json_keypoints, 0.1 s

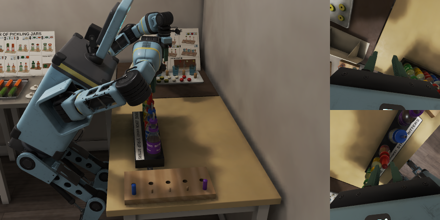R 393 -85 249, -1 0 -100, -61 -79 0, 29. L 450 340 260, 0 -1 -100, 34 -94 1, 42. Base. Camera 466 -1449 861, -1 89 -46, 100 1 1
{"right": {"points": [393.5, -85.1, 369.0, 407.7, -65.7, 248.9, 377.7, -104.7, 249.1]}, "left": {"points": [449.4, 340.4, 380.0, 460.1, 310.5, 260.2, 439.1, 368.6, 259.8]}, "base": [0.0, 0.0, 0.000]}

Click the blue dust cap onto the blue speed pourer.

{"right": {"points": [391.6, -102.2, 392.2, 405.8, -83.0, 272.0, 375.7, -121.9, 272.3]}, "left": {"points": [449.3, 340.2, 380.1, 460.1, 310.3, 260.4, 439.0, 368.3, 259.9]}, "base": [0.0, -0.1, 0.000]}
